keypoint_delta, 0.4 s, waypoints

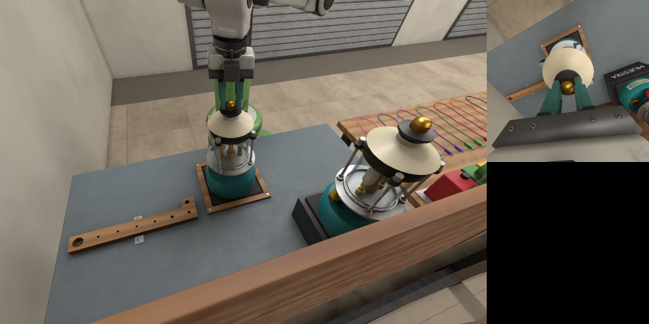R -19 314 477, -1 100 1, 100 0 9, 27. Base. Camera 637, 3 75 67, 100 -4 0

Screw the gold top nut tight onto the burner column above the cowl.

R501499499485501507515501495 B500500500
